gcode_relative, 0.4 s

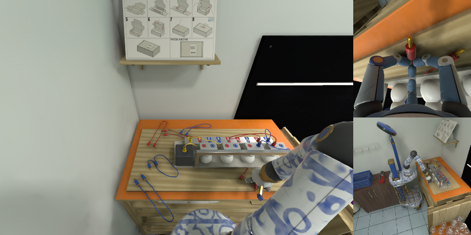R 379 -264 874, 31 -16 -94, 81 57 17, 6, tips 0 -12 132, 9 6 131, -9 5 131. Base. Head 0 40. Camera 25 151 1607, 76 0 -64, 0 -100 0

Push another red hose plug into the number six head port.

G91 G1 X-0.1 Y0.0 Z-0.8 A0.0 B0.0 C0.0 S0.0
M100 (thumb) 0.0 5.0 0.3
M100 (index) -6.2 -3.0 -1.0
M100 (middle) 5.7 -2.8 0.9
